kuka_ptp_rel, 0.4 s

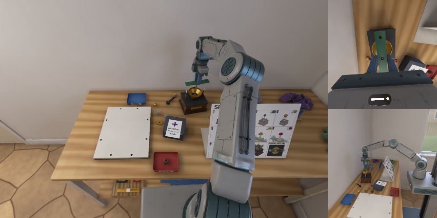R joints 21 57 30 58 -26 71 -94, 724 -89 216, 0 0 -100, -99 -16 0, 26. Torso joints 591. Base. Head -3 49. Camera 2 146 800, 66 -3 -75, -5 -100 0

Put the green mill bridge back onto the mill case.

PTP_REL {A1 -0.08, A2 1.15, A3 -0.42, A4 0.87, A5 -0.34, A6 -1.97, A7 0.32}
GRIP(0.0)
